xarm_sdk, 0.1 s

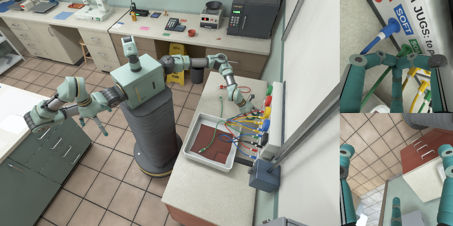R 216 -346 441, 0 0 -100, 57 82 0, 142, tips 0 -82 147, 71 41 147, -71 41 147. L 612 487 105, 62 36 -70, 60 35 71, 1, tips 0 8 130, 9 -3 135, -7 -3 135. Base. Camera 852 -349 1132, -51 33 -79, 63 77 -8
right.set_servo_cartesian([216.3, -345.7, 440.6, 179.8, 0.0, 145.1])
right.set_gripper_position(850)
right.move_thumb(0.0, -81.8, 146.7)
right.move_index(70.7, 40.8, 146.7)
right.move_middle(-70.7, 40.8, 146.7)
left.set_servo_cartesian([612.5, 487.4, 105.1, 134.4, 0.2, 120.2])
left.set_gripper_position(7)
left.move_thumb(0.0, 8.3, 130.0)
left.move_index(9.2, -3.0, 134.6)
left.move_middle(-7.3, -2.5, 134.7)
base.move(0.0, 0.0, 0.0)

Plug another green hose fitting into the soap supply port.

right.set_servo_cartesian([218.3, -344.7, 440.5, 179.8, 0.0, 145.1])
left.set_servo_cartesian([609.7, 484.8, 102.4, 134.2, 0.1, 120.3])
left.set_gripper_position(0)
left.move_thumb(0.0, 5.1, 127.7)
left.move_index(-7.7, 4.3, 123.0)
left.move_middle(8.9, 5.0, 122.7)
base.move(0.1, 0.0, 0.0)
